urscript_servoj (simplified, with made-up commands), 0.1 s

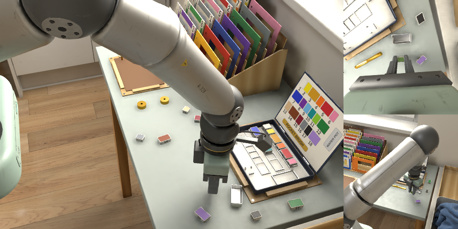R joints 45 54 36 106 -51 37 -134, 515 -152 34, 0 0 -100, -40 -91 0, 18. Torso joints 541. Base. Camera 265 -644 726, 23 71 -67, 95 -30 0
servoj([0.7862, 0.9428, 0.6197, 1.8550, -0.8876, 0.6471, -2.3385])
rq_move(212)
set_torso([0.541])
set_base([0.000, 0.000, 0.0000])

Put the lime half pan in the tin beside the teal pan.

servoj([0.7612, 0.9182, 0.6206, 1.8195, -0.8189, 0.6805, -2.2362])
rq_move(217)
set_base([0.000, 0.000, 0.0001])
